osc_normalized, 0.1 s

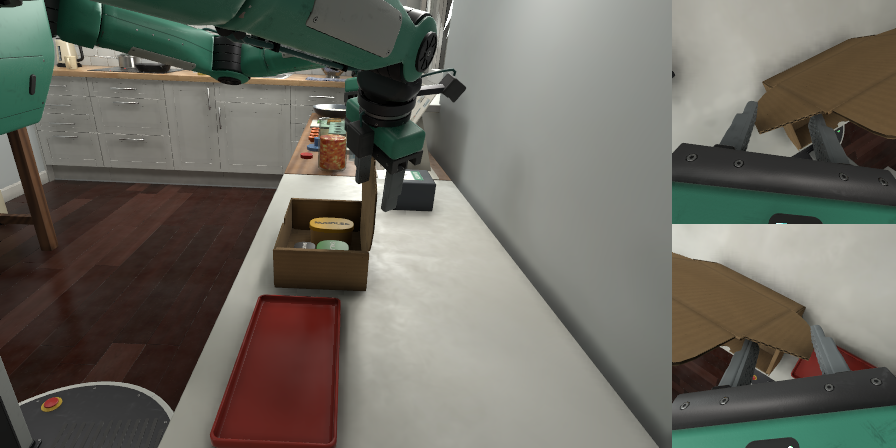R 673 -112 192, 5 37 -93, 42 -85 -31, 58. L 709 166 193, -5 -37 -93, -62 -72 31, 57. Base. Camera 546 -657 383, 12 90 -41, 99 -11 4

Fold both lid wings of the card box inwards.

[-0.008, -0.002, -0.006, -0.008, -0.011, -0.031, 0.20, -0.007, 0.003, -0.006, 0.002, -0.014, 0.035, 0.17, 0.000, 0.000, 0.000]
